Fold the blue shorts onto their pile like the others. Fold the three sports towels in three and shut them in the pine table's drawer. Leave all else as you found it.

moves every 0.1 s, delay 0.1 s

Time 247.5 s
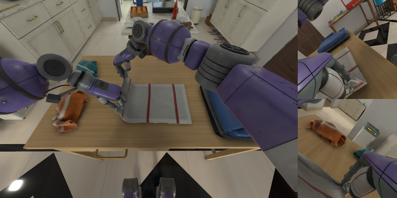C554 R472593355497600500400497503000t515547622i522556626m501552624r488547621e547543304 L471593306506600500400506501000t517457623i522440625m504443625r488446622e387549263 E500554

R532492499500500509500 L529493499500499511500e524498534
R533498500499500509500 L529497499500500511500e527499534
R533504500499500509500 L530503498500500510500e531501533
R533509500500500510500 L530507499500500510500
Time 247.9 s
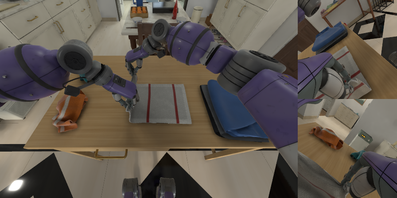C554 R484589354485599500401485503000t515547621i522555626m501552624r488547621e564546302 L482590306491600500400491501000t517457623i522440625m503443624r488447622e397549276 E500554

R533511500500500510500 L530510499500500510500
R532513500500500509500 L529513499500500510500
R529515499500500508500 L526515498500500508500t504463477
R526518499500500507500 L523518498500500507500
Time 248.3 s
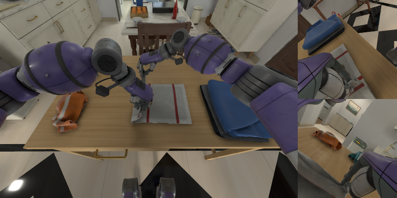C554 R497593354472596500404472503000t515547621i522555626m501552624r488547621e575554297 L493593306477597500403477501000t517457623i522441625m504443624r488447622e411550288 E500554

R525522499499500507500 L522521498499500506500
R523523500500500507500 L520523499499500506500
R518520500500500506500e505511492 L516521499500500504500
R511515500 L510516499500500503500
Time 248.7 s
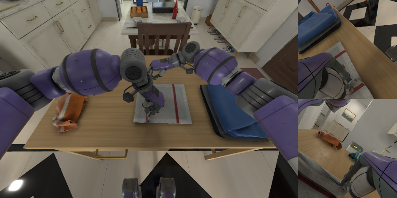C554 R507601354462593500407462503000t515548621i522555626m501552624r488547621e580561291 L502601305468595499405468502000t517457623i522441625m504443624r488447622e423554294 E500554

R506508500500500501500 L505509499
L501504499
hold
hold
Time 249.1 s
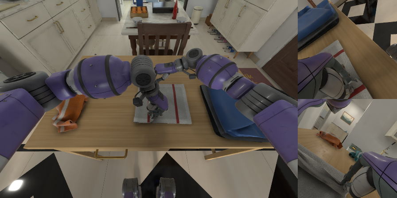C554 R510605353459591500409459503000t515548621i522555626m501552624r488547621e581563290 L505605305465594500406465501000t517457623i522441625m504444624r488447622e427556295 E500554

R498501500t506533479i497473486 L498500500500500499500t503465479i497523489m501510495
R497501500500500499500t504524487i497479490m503492496r500502500 L497501500500500498500t503469483i498521491m501509496
R496501500500500497500t502504498i499494496m502500499r500508500 L497501500500500497500t501477489i497516494m501507497r500499500
R496500501500501496500t500492502i499500499m502503500r500508500 L497501500500500497500t497494497i495507498m501501499r500496500
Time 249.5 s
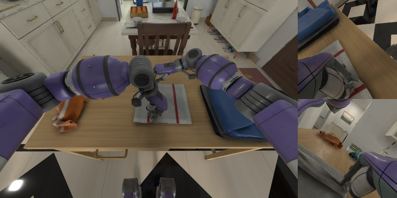C554 R509605353460592500408460503000t515548622i522555626m501552624r488548621e580563290 L504605305467594500406467502000t519457623i526442625m504443624r488447622e425556294 E500554

R496501501500500496500t500484503i498507499m501510501r500511500 L497501500500500497500t496509501i495498500m500495501r500491500
R497502500500500496500t498486504i499504500m502505501r500504500 L498501500500500497500t497508501i497500500m500497501r500495500
R498502500500500495500t499486502i499508500m502508501r500507500 L499501501501500496500t498514501i498494500m500492501r500492500
R500501500500500494500t500496500i500502500m501502500r500503500 L500502500501500494500t498508501i499497500m500497501r500498500
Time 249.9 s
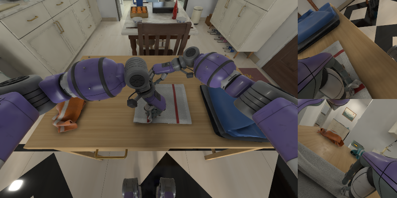C554 R508606354465594500406465503009t515536624i521559625m503560625r488558621e580561291 L503606305471596500404471502009t516464624i522440625m504440625r488440621e422557293 E500554

R501501500500500492500t500494499i500507500m500506499r500508500 L501502500500500492500t500508500i500493500m500493500r500493500
R502502499500500490500t500500499i500501500m499501499r500502500 L503502500500500491500t500501500i500498500m500498500r500498500
R504502500500500490500t500495500i500506500m499506500r500507500 L505502500500500491500t501505500i500494500m500494500r500493500
R506502500500500490500t500498500i500502500m500503500r500503500 L507503499500500491500t500501500i500498500m500498500r500498500
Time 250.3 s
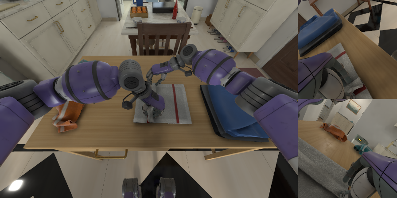C554 R509607354476597500403476503020t515529624i521564625m504564625r488565621e579559293 L504607305481598500402481501024t515473624i521434625m504434625r488434621e419559290 E500554

R507502500500500490500t500492500i500508500m500508500r500508500 L508502500500500491500t500506500i500493500m500493500r500493500
R508502500500500490500t500498500i500502500m500502500r500502500 L510502500500500491500t500501500i500499500m500499500r500498500
R512501500500500493500t500493500i500507500m500506500r500506500 L513501500500500493500t500506500i500494500m500494500r500494500
R516501500500500496500t500498500i500502500m500502500r500502500 L518501499500500496500t500502500i500499500m500499500r500499500
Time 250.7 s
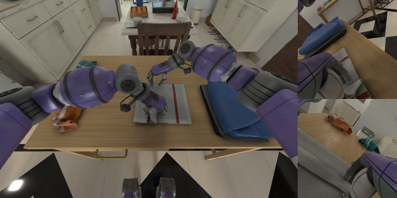C554 R512608354489599500401489503031t515524624i521570625m504570625r487571621e579555294 L508607305493600500400493502033t515477624i521429625m504429626r488429622e417562287 E500554

R521501500500500498500t500494500i500506500m500506500r500506500e511495497 L523501499500500498500t500505500i500495500m500495500r500495500e516503508
R524501500500500498500t500498500i500502500m500502500r500502500e513494496 L526501499500500498500t500501500i500499500m500499500r500499500e520503509
R526500500500500498500t500496500i500504500m500504500r500504500 L528500500500500498500t500504500i500496500m500496500r500496500e521504508
R527500500500500498500i500502500m500502500 L528500499500500498500t500502500i500499500m500499500r500499500e522505507
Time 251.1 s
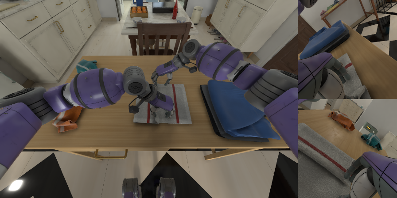C554 R520608354494600500400494503040t515519624i521575625m504575625r487575621e583553293 L517608305498600500400498502040t515481624i521425626m504425626r488425622e423564289 E500554

R526500500t500497500i500502500m500502500 L527500499500500498500t500503500i500498500m500498500r500497500e522504507
R525499500m500501500r500501500 L525499499i500499500m500499500
R525496500i500501500r500501500 L524495499
R524493500 L523493499
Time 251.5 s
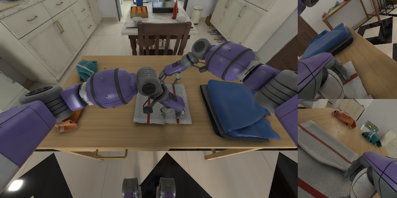C554 R530608354496600500400496503045t514517624i521577625m504577625r487577621e588552291 L528608304500600500400500501045t514483624i521423626m504423626r488422622e432566292 E500554

R519493500 L518493499
R513495500 L512495499
R507497500 L506497500
hold
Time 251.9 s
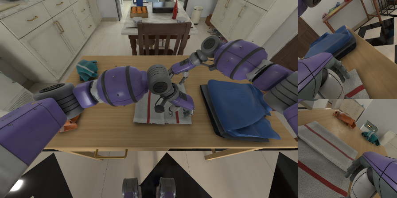C554 R538605354496600500400496503046t514516624i521577625m504577625r487578621e592551289 L535605304500600500400500502045t514484624i521423626m504423626r488422622e439565294 E500554

hold
hold
R503500500 L504500500
R508501500 L510501500
R513502500499500499500 L515502499
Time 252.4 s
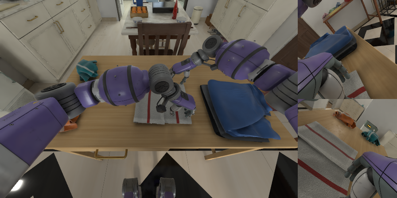C554 R540605354496600500400496503046t514516624i521578625m504577625r487578621e592551289 L536605304500600500400500501046t514484624i521423626m504423626r488422622e440565295 E500554

R514504500 L517504499500500501500
R513505500 L515505499
R511507499 L513507500
R509510500 L510510499
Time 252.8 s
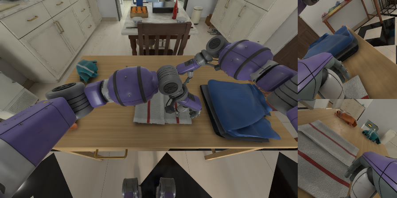C554 R545606354497600499400497503046t514516624i521578625m504577625r487578621e593551288 L543606304499600500400499501046t514484624i521423626m504423626r488422622e446566295 E500554

R507512500 L507513499
R504512500 L505512499
R502510500 L503510499
L501505500
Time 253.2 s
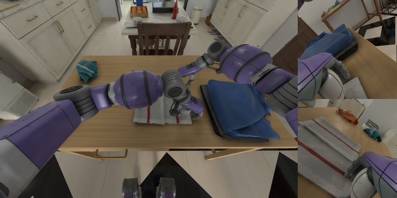C554 R548611353497600499400497503046t514516624i521578625m504577625r487578621e593553287 L546611303499600500400499502046t514484624i521423626m504423626r488422622e449568294 E500554

R500502500
Lt501500500
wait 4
Rm500501501 L499501500
hold
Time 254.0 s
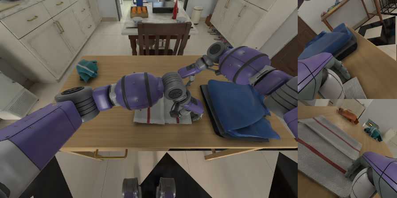C554 R548612353496600499400496503046t514516624i521578625m504577625r487578621e593554287 L546612304499600500400499502046t515484624i521423626m504423626r488422622e450568294 E500554

L500501500
Lt501501500
hold
L500502500
R500503500 L500503500
L500503500
R500504500 L500504500
Ri500500501 Lt501501500
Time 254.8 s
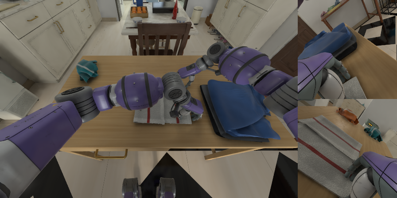C554 R548612354496600500400496503046t514516624i521578625m504577625r487578621e593554287 L546612304499600500400499502046t515484624i521423626m504423626r488422622e450568294 E500554

L499504500m500499500
Rt501500500
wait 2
Rt500503500i500496499m500499500r500495500 L500505500t500499501i500502500m500501500r500504500
R500505500t500510499i500493499m500497500r500493500 Lt501490499i500506499m500503499r500507500
R500505500500500500500t501521496i500486497m500494498 Lt502479496i500512498m500506498
R501505500t503533490i499480495m500490497r500496500 Lt503464489i500519495m500511497r500504500
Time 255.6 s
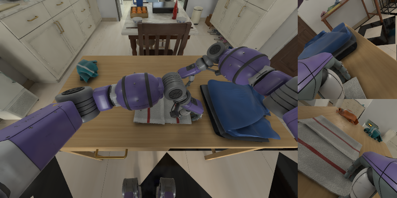C554 R548612354496600500400496503039t515521624i521574625m504576625r487573621e593554287 L546612304499600500400499501042t515483624i521427625m504425625r488427622e450568294 E500554

Rt504535486i499477493m500487497r500496500 L500504501500500500500t505458483i500523493m501514496r500503500
R502504500t502520492i499484496r500494500 Lt503473489i500516495m501511498r500505500
Rt501508498i500489498m500495501r500494500 L500502500t501488496i499511497m500508499r500507500
R501504500499500500500t500502500i500492499r500494500 L500503500t500495499i499509498m500505500r500507500
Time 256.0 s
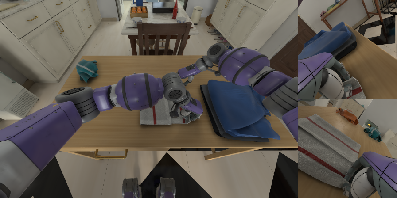C554 R548613354495600500400495503004t517544618i520562623m504564622r487567621e593554287 L546613304499600500400499501002t517455617i521439622m505435623r488432622e450569294 E500554

R501505500t500500501i500493499r500494500 L500504500t500499501i499507499m500505500r500506500
Rt499497502i500495500m500498501r500495500 L500505500t500503503i500504500m500503500r500505500
R501506500500500500500t499496503i500496500m500499501 Lm500503500
Rt499495503i500497500r500498500 Lt499504502i500503500r500503500
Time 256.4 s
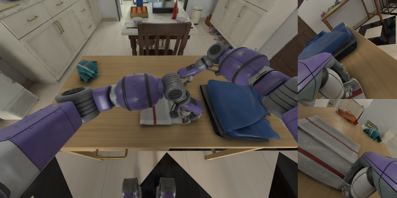C554 R548612354494600500400494503006t516541620i521561624m504563624r487560621e593554288 L546613304499600500400499501004t517458620i521440624m504437624r488439622e450569294 E500554

R502506499500500501500t500503500i500494499m500498500r500498500 Lt500495499i500506499m500505499
Ri500493498m500497499r500498500 Lt500493498i500507498
R502506500t501512496i500489497m500495499r500498500 L499505500500500502500t502482492i500513495m500508497r500501500
R502505500499500500500t502515494i499487495m500494498r500498500 Lt503475488i499518493m501510497r500502500
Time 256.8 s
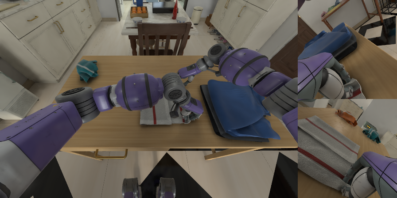C554 R548612354493600500400493503006t516540622i521560625m504561624r487558621e593555287 L547613304499600500400499501003t517458620i521441624m504439624r488441622e450569294 E500554

R502505500499500501500t503525487i499481492m501491497 Lt503472485i499520491m501511496
Rt504529484i499478490m501490496r500498500 Lt503472484i499521491m501511496r500502500
R501505500500500501500t504531482i499477490m501489496 Lt504471483i500523490m500512495r500502500
R501505500500500502500t505531482i500476490 L499505501500500502500
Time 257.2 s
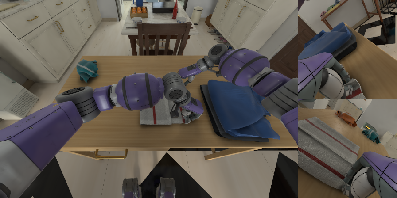C554 R548612354491600499400491503002t515542621i518559624m504559624r487556621e593555287 L546613304499600501400499501001t517456620i521441624m505440625r488443622e450569294 E500554

Rt506532481m500489495r500499500 Lt504471483m500513495r500502500
R501505500500500501500t505533481i500475489m500488495r500498500 L499505501500499502500i502524490r500502500
R501505500500500501500m500488495 Lt505470483
Rt505534480i500474488r500498500 Lt505470482m502513494r500502500
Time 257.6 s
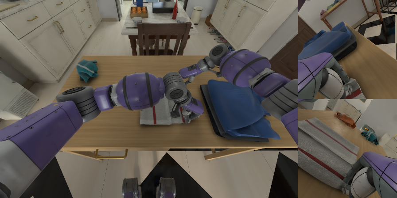C554 R548612354489599500401489503001t516542622i521558625m504559624r487554621e593555287 L546612304497600501400497501000t516457621i518441624m503441625r487445622e451568294 E500554

Rm501487495r500498500 L499505499t504469482i500525489
Lm501513494
Rt505535480i499474488
Rt505535479i499473487r500499500 Lt503468481m500514494r500501499
